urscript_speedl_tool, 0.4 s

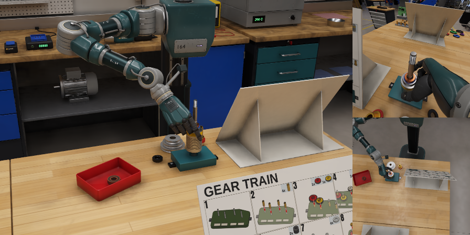R 65 608 1239, 48 86 17, 34 0 -94, 45, tips 16 5 125, 16 87 126, 6 44 67, -10 42 59, -22 41 53. Base. Camera 1583, 1 41 91, 100 -1 0

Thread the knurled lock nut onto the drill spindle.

speedl(in_tool([-0.033, 0.002, -0.049, 0.00, 0.00, 0.00]), a=5)
rq_move(132)
set_thumb([-0.002, 0.003, 0.000])
set_index([-0.003, -0.002, 0.000])
set_middle([0.000, -0.001, 0.008])
set_ring([0.000, -0.001, 0.007])
set_little([0.000, -0.002, 0.006])
set_base([0.000, 0.000, 0.000])
